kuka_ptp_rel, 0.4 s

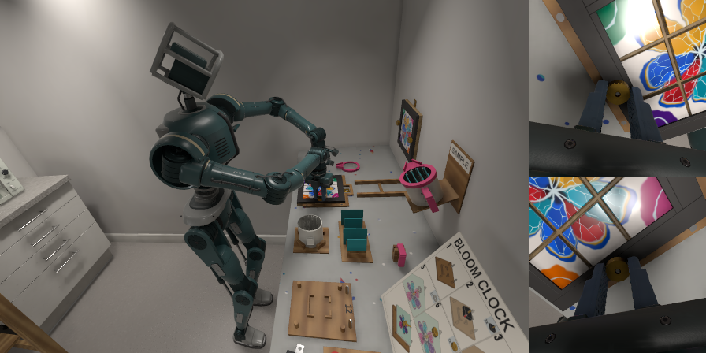R joints 65 -4 -86 65 -115 84 3, 456 83 41, 1 1 -100, 91 -41 0, 24. L joints 71 53 -94 96 -104 72 7, 455 273 42, 0 0 -100, -63 -78 0, 25. Torso joints 488. Base. Camera 496 -853 751, -24 82 -52, 97 18 -16

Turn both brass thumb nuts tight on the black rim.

R: PTP_REL {A1 -2.52, A2 -0.41, A3 4.39, A4 -0.29, A5 -3.78, A6 2.76, A7 41.99}
R: GRIP(15.0)
L: PTP_REL {A1 2.79, A2 -0.21, A3 -3.47, A4 -0.15, A5 1.76, A6 -1.23, A7 -43.38}
L: GRIP(15.2)
SET_torso({t1 -1.8})
